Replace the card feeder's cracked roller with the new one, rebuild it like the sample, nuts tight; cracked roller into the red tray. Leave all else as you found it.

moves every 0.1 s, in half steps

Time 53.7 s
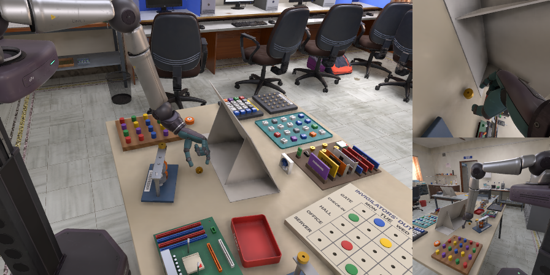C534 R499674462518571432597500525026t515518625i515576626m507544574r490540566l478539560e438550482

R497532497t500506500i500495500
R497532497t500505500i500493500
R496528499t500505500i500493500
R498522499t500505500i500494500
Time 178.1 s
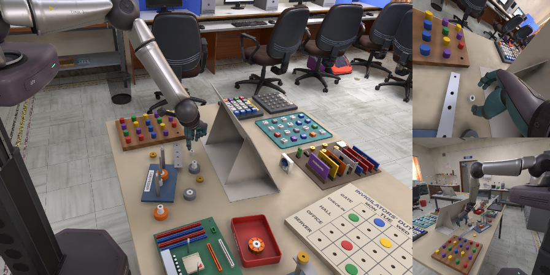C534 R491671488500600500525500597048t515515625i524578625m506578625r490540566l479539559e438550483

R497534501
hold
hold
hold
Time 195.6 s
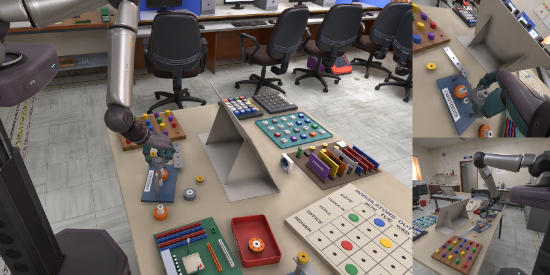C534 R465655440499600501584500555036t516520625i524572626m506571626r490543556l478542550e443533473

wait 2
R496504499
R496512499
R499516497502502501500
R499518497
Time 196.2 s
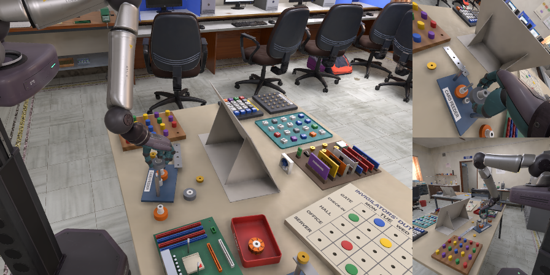C534 R465656440499600501584500555036t516520625i524572626m506571626r490543556l478542550e443534473

R499514497
R496512499
R496510499
R498512499
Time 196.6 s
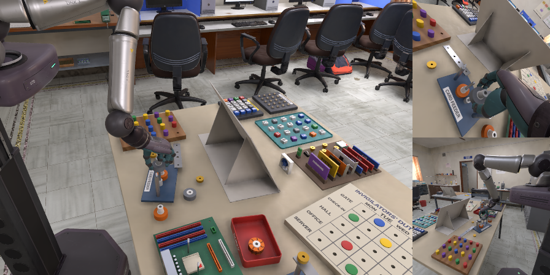C534 R465659440499600502584500554036t516520625i524572626m506571626r490543556l478542550e444536472

R499518497
R499526497e503528499
R499536497e502540501
R498542499e503542499
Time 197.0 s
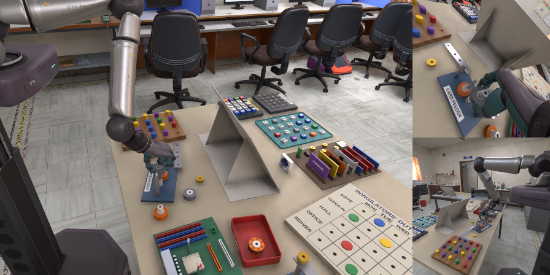C534 R465663440499600502584500554036t516520625i524573626m506571626r490543556l478542550e444540472

R498544499t500514497i499493498m500493497
R498544499
R496534499
R499522497
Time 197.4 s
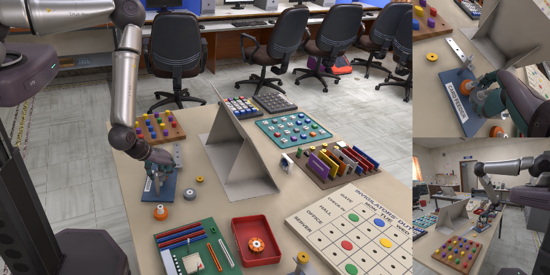C534 R465671440499600502584500554036t516520624i524572625m507571625r490543556l478542550e445547471

R499510497
hold
hold
hold
R498498499t500507499i499497500m500497500
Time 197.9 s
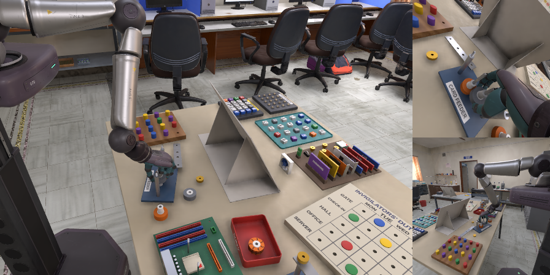C534 R465672440499600502584500554036t516520624i524572625m507571625r490543556l478542550e445548471

R498496499t500499500i500499500m500499500
Rt500498500i500502500m500502500
Rt500496500i500504500m500504500
R497486497t500491500i500511500m500512500r500499502l500499501
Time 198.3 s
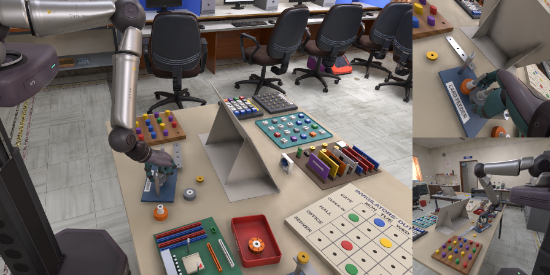C534 R465672440499600502584500554041t516517625i524574625m507573625r490543556l478542550e445548471

R497472497t500489500i500512500m500514500r500498506l501498505
R499448497m500510500r500499505l500499504
R498430499t500496500r500499503l501498504e492440516
R498418499r500499505l501499504e488434515
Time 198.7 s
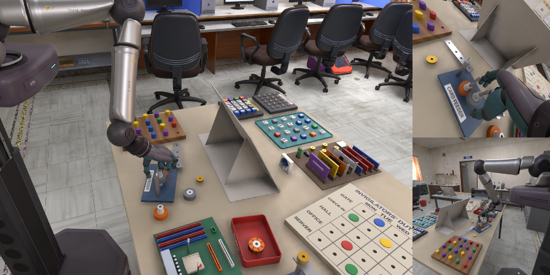C534 R465665440499600502584500554064t516507625i524586625m507586626r490541561l478540555e444542472

R498416493l501499504
R501432468500502500500r500500504
R508450439500508500500
R513474409500514500500l500500501e522496446
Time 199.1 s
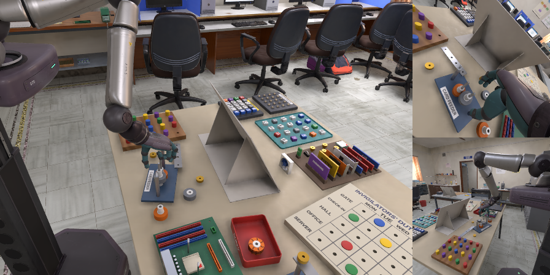C534 R466652436499600501585500553064t515507625i524586625m507587626r490540566l479539559e444532471

R515490392498520499500e527510440
R515508388498522499500e529528434
R513524392499524497500
R512552406499524497500
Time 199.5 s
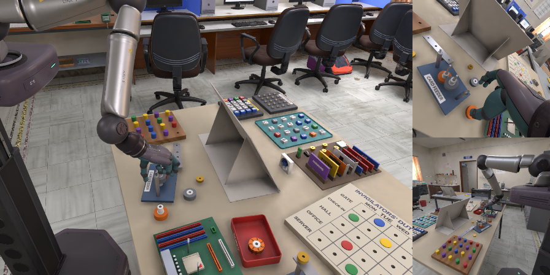C534 R469653418499600501591500542064t515507625i524586625m507587626r490540566l479539560e448535460

R509572426498524499500
R505580453498522499500
R502574473498518499500e505562474
R500554489500512500500e501548492
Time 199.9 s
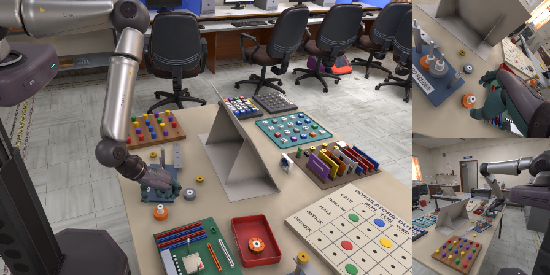C534 R470665408500600500595500530064t515507625i524586625m507587626r490540566l479539560e451546451

R498532495500508500500e500530496
R498514499
hold
hold
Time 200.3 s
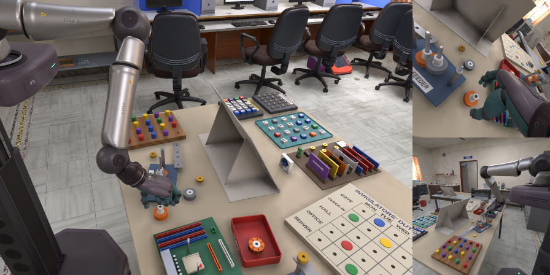C534 R470670408500600501596500527064t515507625i524586625m507587626r490540566l479539560e451550450

hold
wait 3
R500516500t500504500i500494500m500495500
R500534500
R498550499i500494500m500495500
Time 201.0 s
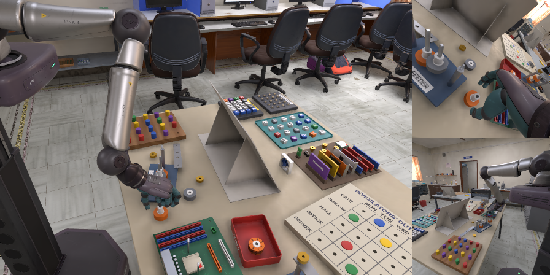C534 R470672408500600501596500527058t516509625i524582625m507583626r490540566l479539560e451551450

R496550499t499504500i500495500m500495500
R498542499i500495500m500495500
R497530501t500504500i500495500m500494500
R498516499499500497500t500504500i500495500m500494500
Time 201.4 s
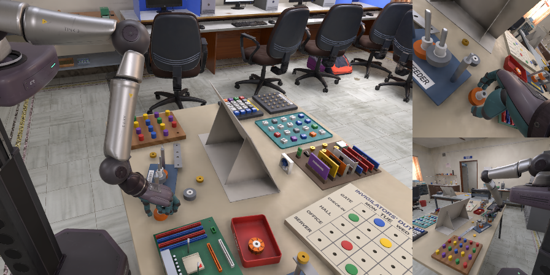C534 R470680408500600501596500527048t515513625i524576625m507577626r490540566l479539560e451557448

Rt500504500i500495500m500494500
R498500499t500505500i500495500m500494500
R498498499500500500500t500505500i500495500m500494500
Rt500501500i499500500m500499500
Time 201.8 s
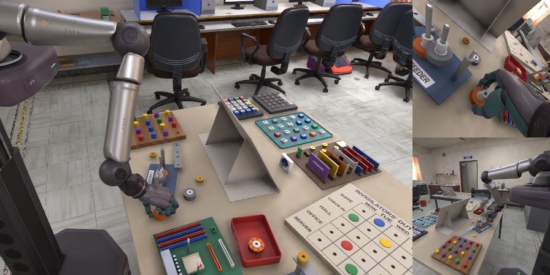C534 R470681408501600500596500527039t515517625i524571625m507571626r490540566l479539560e451558448

Rt500506499i499498500m500498499l500500499
R498500499t501512498i499496499m500495498r500500497l501500498
R500498500t501516497i499493498m499493497l501500497
R500490500t501514497r500500497
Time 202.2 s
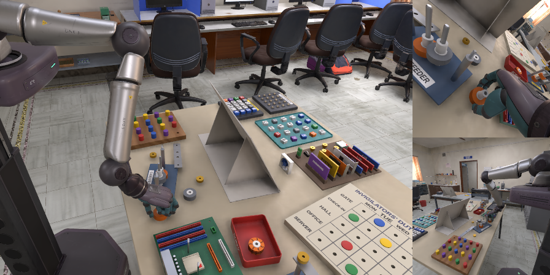C534 R470681408500600500596500527037t515519624i523571625m506570625r490540564l479539558e451558448

R498478499t501515497i499491498m500491497r500500497l501501497e501486509
R498466499m500492498r500500497e501476513
R498458499r500500497l500500498
R498460499t500515497r500501497l500500498
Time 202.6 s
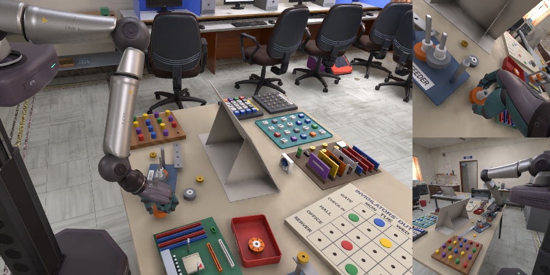C534 R470676408500600500596500527036t515519624i523570625m506569625r490540560l479540555e451555449

R498468499
R498480499r500501497l500501498
R498490499
hold
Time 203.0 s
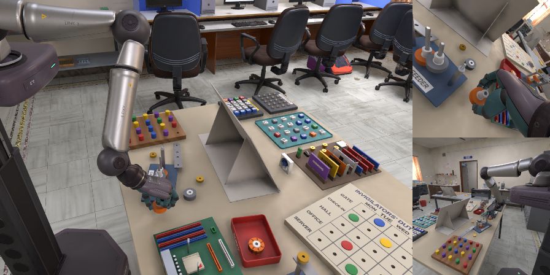C534 R470672408500600500596500527036t515518624i523570625m506569625r490541557l479540552e451551450

Rr500501499l500501499
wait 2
R498482499500494500500r499501499l500501499
R497460501500488500500
R498430506500480500500e501452515
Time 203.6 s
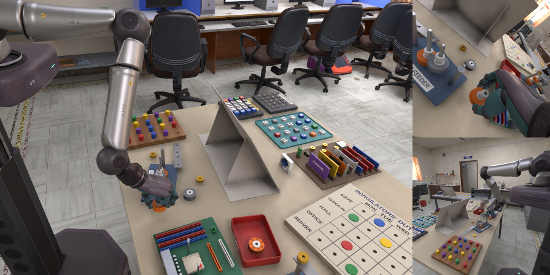C534 R470670408500600500596500529036t515518624i523570625m506569625r490542556l478542551e451549450

R497410514500474500500
R495398526500470500500
R493396540502468501500e486422544
R492408561502468501500
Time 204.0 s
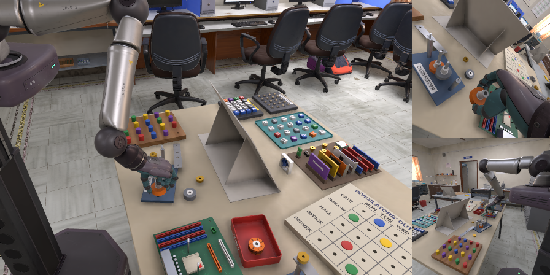C534 R470654412500600500590500545036t515518624i523570625m506569625r490543556l478542551e450538455

R489426579502468501500
R487450598502468501500
R485470608502468501500e465464570
R485486612502468501500e464478574
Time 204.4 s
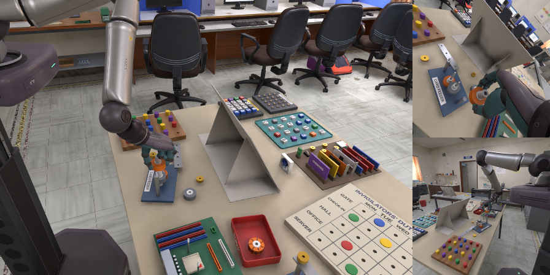C534 R468643427500600500579500561035t515519624i524570625m506569625r490543556l478542551e445528466

R485498612500470500500
R485508603500474500500
R487520591502480501500
R490534560502488501500
